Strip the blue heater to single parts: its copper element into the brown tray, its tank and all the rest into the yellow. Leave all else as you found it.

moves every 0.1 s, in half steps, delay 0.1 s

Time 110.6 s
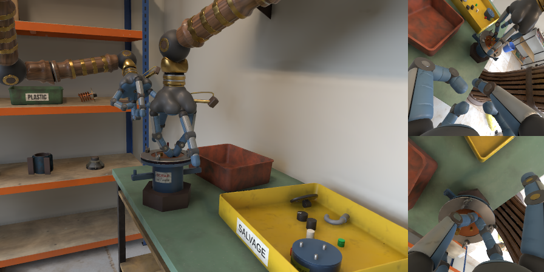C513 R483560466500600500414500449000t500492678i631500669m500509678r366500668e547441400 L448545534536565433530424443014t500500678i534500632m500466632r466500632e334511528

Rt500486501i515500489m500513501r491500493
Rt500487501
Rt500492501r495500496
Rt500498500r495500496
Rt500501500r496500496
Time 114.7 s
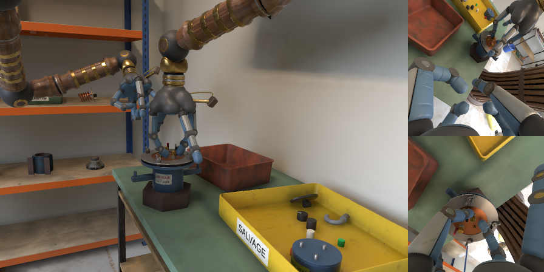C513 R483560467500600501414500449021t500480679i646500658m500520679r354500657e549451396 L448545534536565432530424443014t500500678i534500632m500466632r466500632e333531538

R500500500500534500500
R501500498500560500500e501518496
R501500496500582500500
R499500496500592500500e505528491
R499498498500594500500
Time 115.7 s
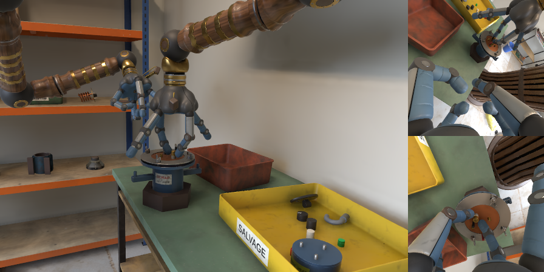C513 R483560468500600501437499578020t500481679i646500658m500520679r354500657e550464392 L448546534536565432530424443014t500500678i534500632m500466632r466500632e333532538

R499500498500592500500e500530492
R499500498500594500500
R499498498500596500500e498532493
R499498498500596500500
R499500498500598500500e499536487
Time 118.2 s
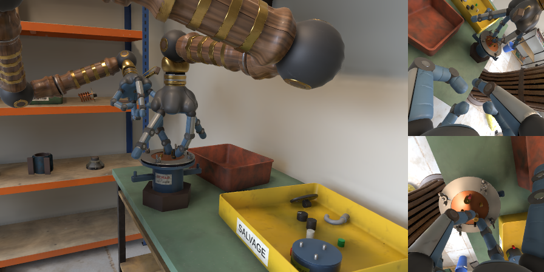C513 R483560468500600500584500446010t500484679i646500658m500514680r354500657e545495385 L448546534536565433530424443014t500500678i534500632m500466632r466500632e333532538

R499498498500472500500t500512493i493500506m500485490r508500506
R499498498500458500500i492500506r508500506e507478504
R499498498500448500500i492500506r508500506
R499498496502434501500i492500506r508500505e509466505
R501498496502422501500i492500505m501485491r508500505
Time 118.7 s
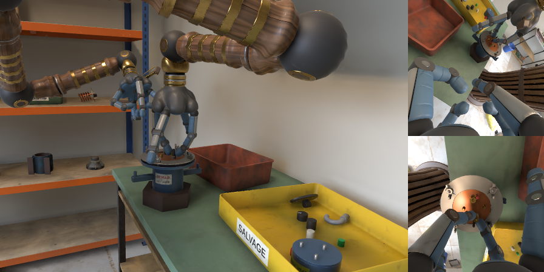C513 R483560469500600500598500481008t500486678i636500666m500513679r365500666e546489386 L448546534536565432530424443014t500500678i534500632m500466632r466500632e333532538

R501498498500416500500t500511495i492500505r508500505
R499498498500416500500i492500505r507500504e507462510
R501498496500416500500i492500505r507500504
R501498496500416500500i492500504r507500504
R501498498500416500500e505464510
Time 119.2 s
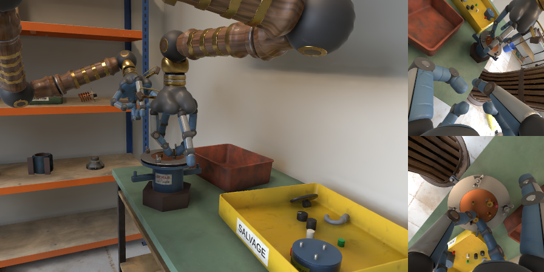C513 R483560468500600500582499557008t500486679i624500674m500513679r376500672e548479388 L448546534536565432530424443014t500500678i534500632m500466632r466500632e333532538

R499498498500416500500r506500503
R499498498500416500500i496500502r506500503
R499498498500418500500e504468507
R499498498500418500500
R501498496500416500500
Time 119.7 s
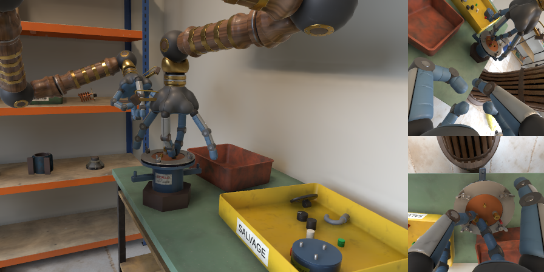C513 R483560468500600500517499599008t500487679i617500677m500514679r384500676e549470391 L448546534536565432530424443014t500500678i534500632m500466632r466500632e333532538

R501498496500416500500e499470510
R501498498500416500500
R499498498500416500500
R499498498500416500500e499472512
R499498498500416500500
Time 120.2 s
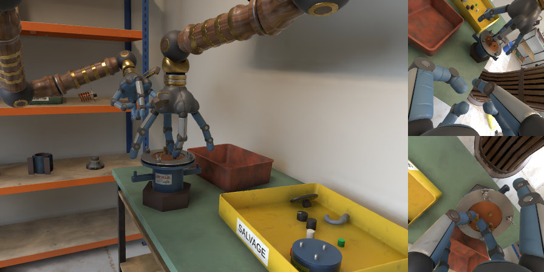C513 R483560468500600500440500580008t500487679i616500677m500514679r384500677e549462393 L448546534536565432530424443014t500500678i534500632m500466632r466500632e333532538

R499498498500416500500
R499498496500416500500e497476510
R501498496500416500500
R501498498500416500500e497476510
R499498498500416500500
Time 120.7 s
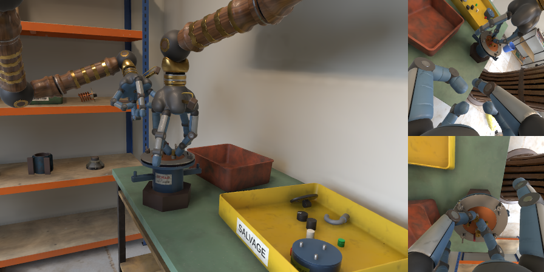C513 R483560468500600500401500512008t500487679i616500677m500514679r384500677e549455395 L448546534536565432530424443014t500500678i534500632m500466632r466500632e333531538

R499498498500416500500e497474510
R499498496500416500500
R499498498500416500500
R499498498500418500500e498478508
R501500496502418501500
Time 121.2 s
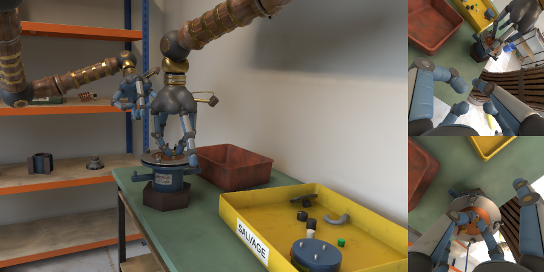C513 R483560469500600500422500437008t500487679i616500677m500514679r384500677e548449398 L448546534536565432530424443014t500500678i534500632m500466632r466500632e333532538

R501498496502416501500
R501498496500416500500e496480507
R499500498500416500500
R499498498500416500500
R499498498500416500500e495482509
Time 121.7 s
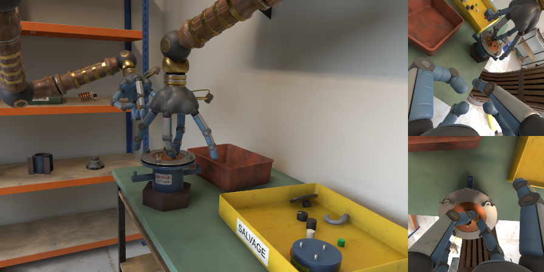C513 R483560468500600500492500400008t500487679i616500677m500514679r384500677e547444399 L448546534536565432530424443014t500500678i534500632m500466632r466500632e333532538

R499500498500416500500
R501498498500422500500
R501498496500452500500
hold
hold
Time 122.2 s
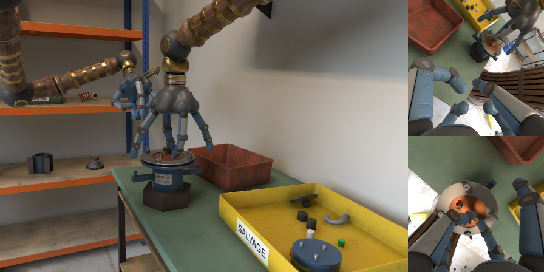C513 R483560468500600500551500414008t500487679i616500677m500514679r384500677e546441401 L448546534536565432530424443014t500500678i534500632m500466632r466500632e333532538

hold
R499498498500516500500t500505497m501492496e499498502
R499498498500536500500t500501500m500499500
R501498498500562500500t500499500m500501500
R501498498500582500500t500498500m499501500e503514497
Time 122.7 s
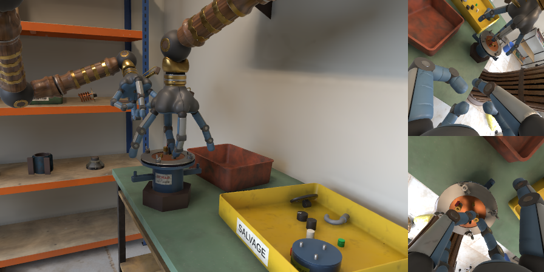C513 R483560468500600500533500406010t500486680i616500677m501515680r384500677e547443400 L448546534536565432530424443014t500500678i534500632m500466632r466500632e333532538

R501500496500592500500t500498499m499502499
R499500498500594500500t500498499m499502499
R499500498500594500500t500497499m499504499e504520495
R499498498501592498500t500497500m500503500
R499498498501592498500i515500492m500501500r486500493
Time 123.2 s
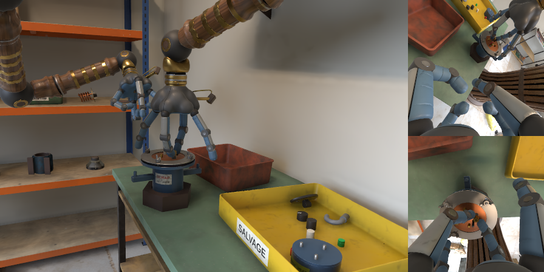C513 R484560468500600500449500414017t500482679i616500677m500518678r384500677e548447398 L448546534536565433530424443014t500500678i534500632m500466632r466500632e333532538

R497500497500592500500i522500487r483500491e504528493
R499500496500594500500i522500486r479500488
R501500496500594500500i515500489r482500488e505520491
R501498498500592500500i510500492r487500490
R499498498500592500500i507500494r492500493
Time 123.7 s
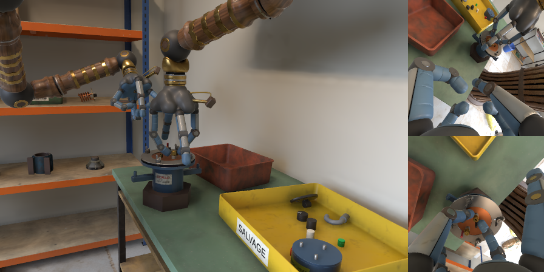C513 R483560468500600500401500486019t500481679i640500662m500519679r360500663e549454396 L448545534536565432530424443014t500500678i534500632m500466632r466500632e333531538

R497500497500594500500e502528494
R499500498500594500500
R499500498500596500500
R501498498501596498500r499500499e502526492
R501498496501596498500
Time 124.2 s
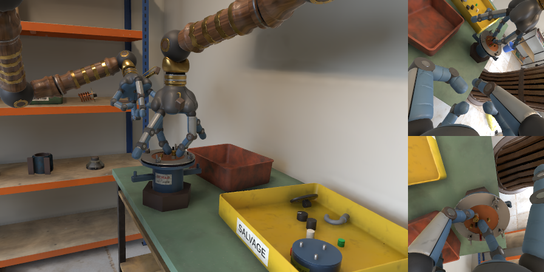C513 R483560469500600500428500569019t500481679i645500658m500519679r355500658e549461393 L448546534536565433530424443014t500500678i534500632m500466632r466500632e333532538

R499500498500598500500e500528494
R499500498500598500500
R499498498502596501500
R499500496502596501500e499532487
R501500496500598500500
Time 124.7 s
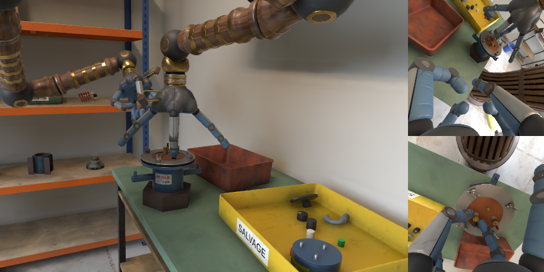C513 R483560468500600501512499599019t500481679i646500658m500519679r354500657e549470390 L448546534536565432530424443014t500500678i534500632m500466632r466500632e333532538

R501498498500598500500
R499500498500596500500e496536493
R499500498500596500500
R499498498500598500500e494538492
R499500498500598500500
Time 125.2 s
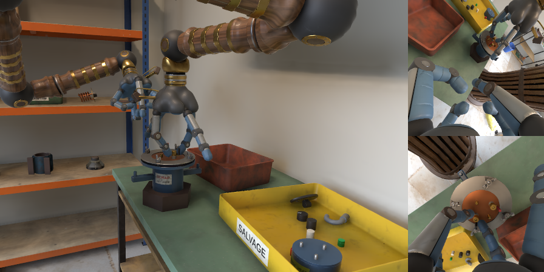C513 R483560469500600500587500549019t500481679i646500658m500519679r354500657e548480387 L448546534536565433530424443014t500500678i534500632m500466632r466500632e333532538

R499500498500596500500e492540493
R501498498501596498500
R501498496501590498500e492536493
R499500496500556500500
R499500498
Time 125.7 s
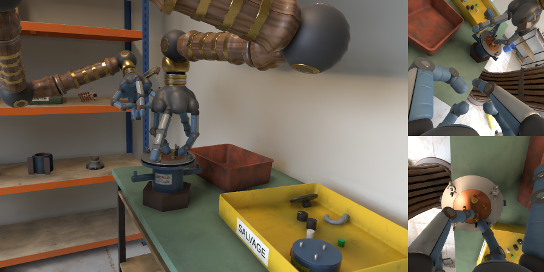C513 R483560468500600500593500464019t500481679i646500658m500519679r354500657e546490385 L448546534536565433530424443014t500500678i534500632m500466632r466500632e333532538

hold
hold
Rt500503500m500498500
R499498496502498499500t500505500m500496500
Rt500505500m500496500
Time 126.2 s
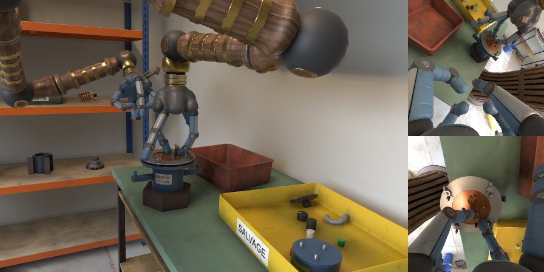C513 R483560469500600500593500462017t500482679i646500658m500518679r354500657e546490385 L448546534536565432530424443014t500500678i534500632m500466632r466500632e333532538

R499498496500494500500t500505500m500495500
R499500498500482500500t500501500m500495500
R499500498500468500500t500503499m500498499
R499500498500444500500t500506496i497500503m500492495r504500503e506472508
R501500498500424500500t500510494i492500506m500487491r508500506
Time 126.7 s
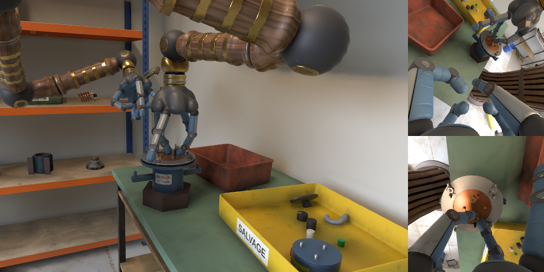C513 R483560468500600500598500481010t500485680i645500658m500515680r354500657e547487386 L448546534536565432530424443014t500500678i534500632m500466632r466500632e333532538

R501498498500418500500t500511494m501485491r508500506e508462509
R499498496500416500500i492500506m501485491r508500506
R499498498500416500500i492500506r508500506e508460509
R501496498500416500500i492500505r508500505
R501498498500416500500i492500505r508500505
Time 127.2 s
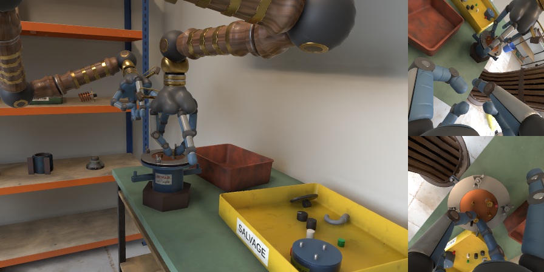C513 R483560468501600500582499557008t500487679i634500667m500514678r366500666e549476389 L448546534536565432530424443014t500500678i534500632m500466632r466500632e333532538

R499498498500416500500i492500505r508500505e504468507
R499498496500416500500i492500505r506500504
R499498498500416500500i492500504r506500504
R501496498500416500500i491500504r507500504e502470509
R501498498500416500500i492500504r507500504
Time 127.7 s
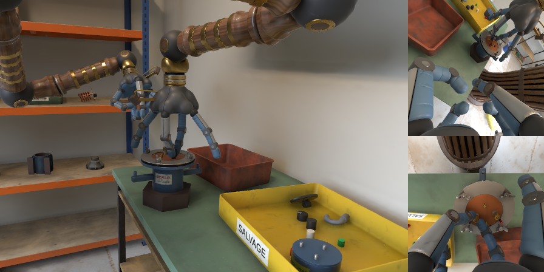C513 R483560468500600501516499599008t500487679i622500674m500514678r376500673e549468391 L448546534536565432530424443014t500500678i534500632m500466632r466500632e333532538

R499498498500416500500r507500504e499472512
R499498498500416500500
R499498498500416500500e499472510
R499498496500416500500
R501498496500416500500e497472512
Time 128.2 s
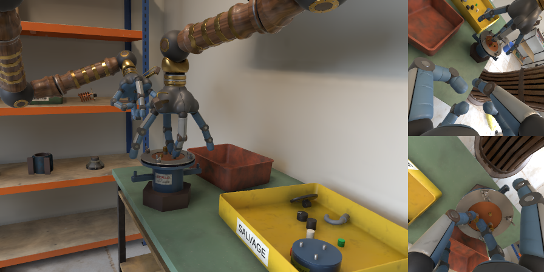C513 R483560468500600500440500580008t500487679i615500677m500514678r384500677e549461393 L448545534536565432530424443014t500500678i534500632m500466632r466500632e333532538

R501498498500416500500
R499498498500416500500
R499498496500416500500e497474510
R499498496500416500500
R499498498501416498500
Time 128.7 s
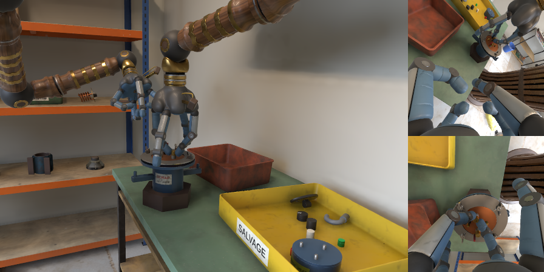C513 R483560468500600500401500512008t500487679i615500677m500514678r384500677e549453396 L448545534536565432530424443014t500500678i534500632m500466632r466500632e333531538

R499498498500416500500e498478508
R501498496500416500500
R501498496500416500500
R499498498500416500500e495478511
R499498498500416500500
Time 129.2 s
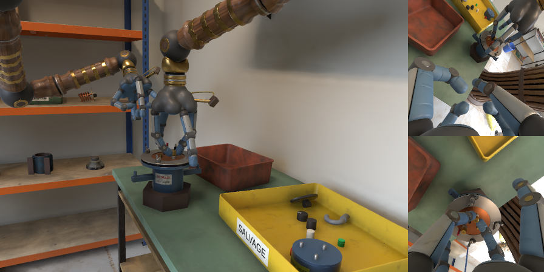C513 R483560468500600500423500436008t500487679i615500677m500514678r384500677e548448398 L448546534536565432530424443014t500500678i534500632m500466632r466500632e333532538

R499498498500416500500
R499498496500416500500e496484507
R501498496500416500500
R501498498500416500500e496482507
R499498498500418500500
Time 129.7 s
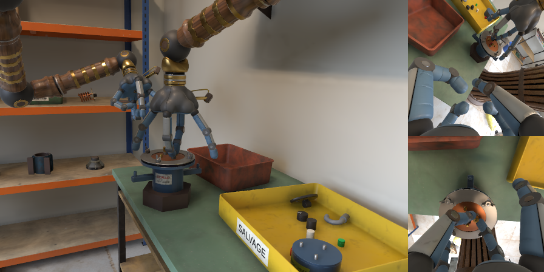C513 R483560468500600500493500400008t500487679i615500677m500514678r384500677e546443400 L448546534536565432530424443014t500500678i534500632m500466632r466500632e333532538

R501498496500416500500e496484505
R501498496500422500500
R499498498500452500500
R499498498
R499498498502498501500
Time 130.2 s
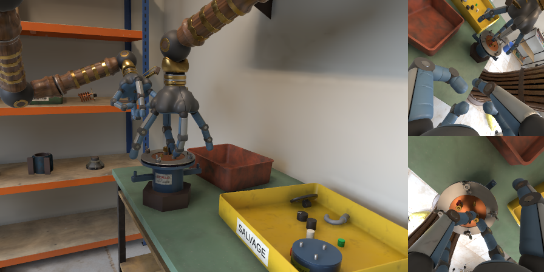C513 R483560468500600500552500415008t500487679i615500677m500514678r384500677e546440401 L448546534536565432530424443014t500500678i534500632m500466632r466500632e333532538

hold
hold
R501498498498516499500t500507496m501489494e498498506
R501498498498536499500t500503499m500496498
R501498498500562500500t500499500m500501500
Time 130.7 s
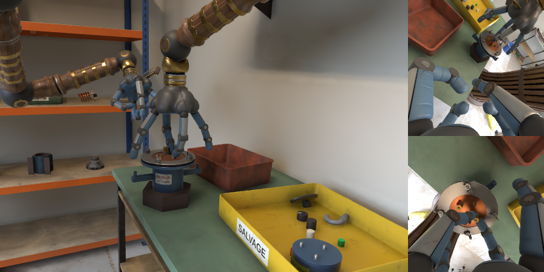C513 R483560468500600500544500410008t500487679i615500677m501514679r384500677e546440401 L448545534536565432530424443014t500500678i534500632m500466632r466500632e333532538

R501498498500582500500t500499500m499501500e504516495
R499498498500592500500t500498499m499502499
R499498498500594500500t500498499m499502499e503514497
R499498496501592498500t500497499m499502499
R499500496501592498500t500498500
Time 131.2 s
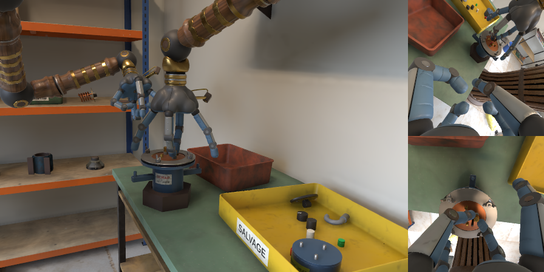C513 R483560469500600500467500406014t500484679i615500677m500517678r384500677e547444400 L448545534536565432530424443014t500500678i534500632m500466632r466500632e333531538

R499500498500592500500t500498501i515500492m500501501r485500492e504526493
R501498498500594500500i520500489r483500491
R499498498500594500500t500499500i523500486r483500490e504522493
R499500498501592498500i517500488r486500490
R499500498501592498500i512500491r489500491e504522495
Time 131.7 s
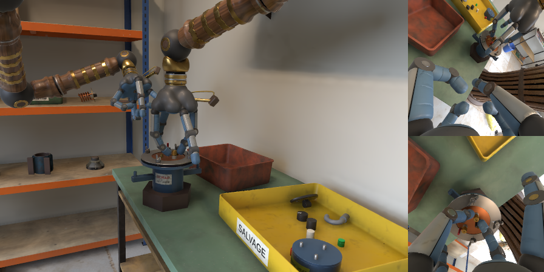C513 R483559469500600500406500467018t500481679i636500666m500519679r367500668e548450397 L448545534536565433530424443014t500500678i534500632m500466632r466500632e333532538

R499500496500592500500r490500491e502522494
R501498496500592500500i504500497r493500494
R501498498500594500500e502524492 Le506500502
R499500498501596498500
R499500498501596498500i501500499e501524496
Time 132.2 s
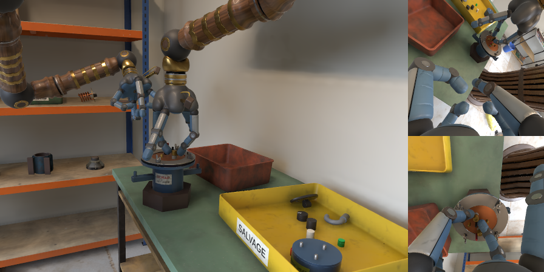C513 R483559469500600499415500553018t500481679i645500659m500519679r354500657e549457395 L448545534536565433530424443014t500500678i534500632m500466632r466500632e334532538

R499500498500596500500
R499498498502598501500e501530490
R499500496502598499500
R501500496500596500500e500528492
R501500498500596500500
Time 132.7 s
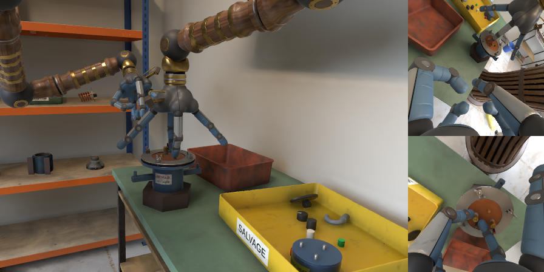C513 R483560468500600500492500600018t500481679i645500659m500519679r354500657e549464392 L448546534536565433530424443014t500500678i534500632m500466632r466500632e333532538

R498498499500596500500
R499498498500596500500e498530493
R499500496500598500500
R499498496501598498500e498532491
R499500496501596498500
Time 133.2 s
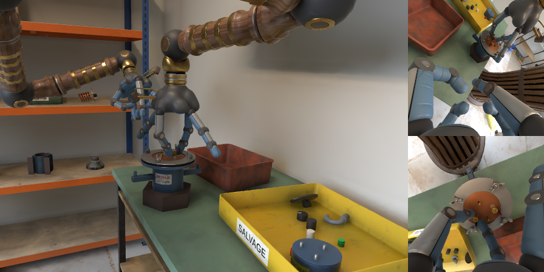C513 R483560468500600500575500566018t500481679i645500659m500519679r354500657e549473390 L448546534536565433530424443014t500500678i534500632m500466632r466500632e333532538

R499500498500596500500e496536491
R501500498500598500500
R499498498501596498500e494538492
R499498498501590498500
R499498498501556498500e497520497
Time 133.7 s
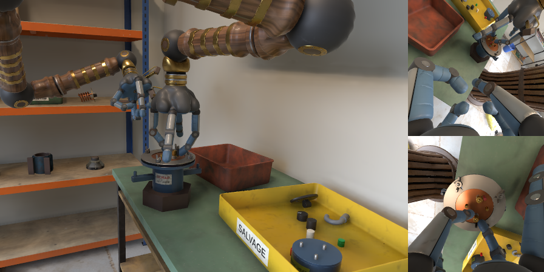C513 R483559468500600499598500480018t500481679i645500659m500519679r354500657e547484387 L448545534536565433530424443014t500500678i534500632m500466632r466500632e334532538

hold
hold
hold
R501500496502498501500t500505500m500495500
R499502496502496501500
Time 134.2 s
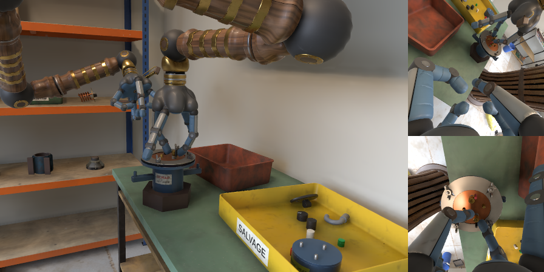C513 R483560469500600500594499465018t500481679i645500659m500519679r354500657e547484387 L448546534536565432530424443014t500500678i534500632m500466632r466500632e334532538

R499500496t500505500m500494500
R499498498500496500500t500505500m500499499
R501498498500484500500t500502498i501500499m500495497
R501500498500466500500t500506496i499500501m500489494r505500504
R501500498500444500500t500509494i494500505m500483491r507500506e505476506
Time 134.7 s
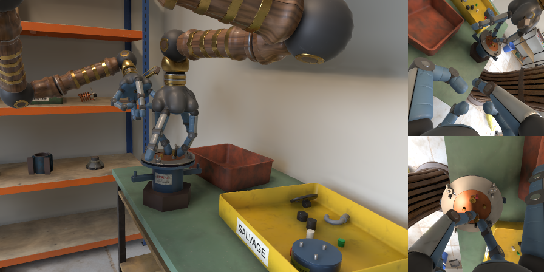C513 R483560468500600500597500475011t500486679i644500659m500516679r354500657e548483387 L448546534536565432530424443014t500500678i534500632m500466632r466500632e334532538

R499498498500426500500t500510494i491500507r508500506
R499498498502418501500i491500507r508500506e507464506
R499498498501416502500i492500506r508500506
R499498496500416500500i492500505r508500505
R499498498500416500500i492500505r508500505e504468509
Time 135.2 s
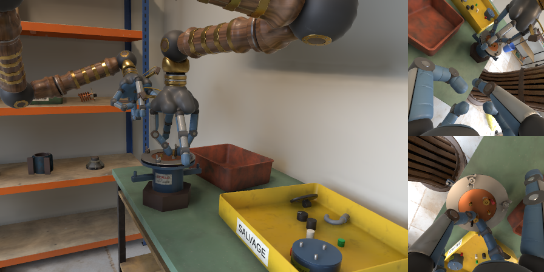C513 R483560468500600500589500545008t500486678i633500668m500514679r366500667e549475389 L448546534536565432530424443014t500500678i534500632m500466632r466500632e334532538

R499498498500416500500i493500504r508500505
R501498498500416500500i492500504r508500505e501468511
R501498498500416500500i493500504r508500505
R499498496500416500500i493500503m501485492r509500504
R499498496500418500500i494500503r508500504e499474510
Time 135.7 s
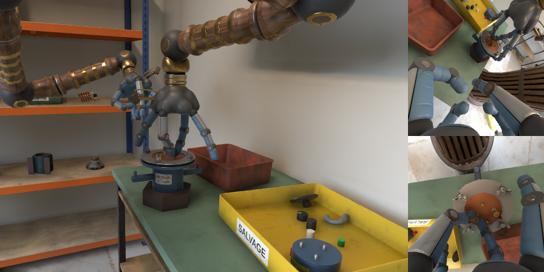C513 R483560469500600500529500596008t500486678i622500674m500514679r378500674e549467391 L448546534536565432530424443014t500500678i534500632m500466632r466500632e334532538

R499498498500418500500
R499498498500416500500e499472512
R499498496500416500500
R501498496500416500500e500472506
R501498498500416500500
